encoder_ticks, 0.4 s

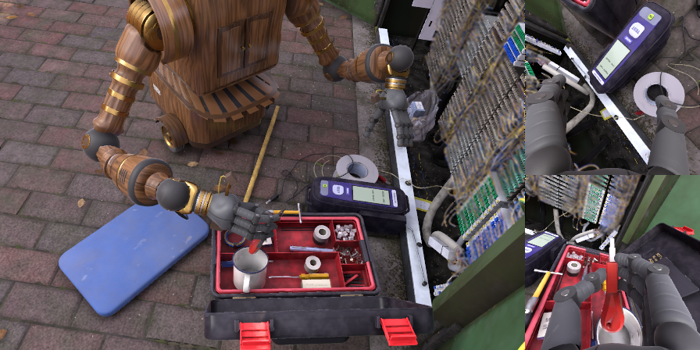R joints 5 40 109 91 -40 17, 625 -265 331, 74 66 -16, 64 -62 45, 11, tips 0 -16 144, 23 12 146, 0 13 147, -23 11 146. L joints 19 27 118 50 -99 15, 565 246 278, 44 -39 -81, -87 4 -49, 126, tips 0 76 145, 23 -74 147, 0 -74 147, -23 -74 147. Torso joints 34. Camera 967 -628 1097, -47 44 -77, 61 79 8
2106,2508,3284,3086,1593,2244,11,0,-16,144,23,12,146,0,13,147,-23,11,146,2260,2352,3392,2620,918,2219,126,0,76,145,23,-74,147,0,-74,147,-23,-74,147,34

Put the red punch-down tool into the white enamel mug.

2087,2502,3284,3058,1627,2246,0,0,11,130,23,-2,140,0,-3,140,-23,-3,140,2260,2350,3393,2619,917,2219,126,0,76,145,23,-74,147,0,-74,147,-23,-74,147,34
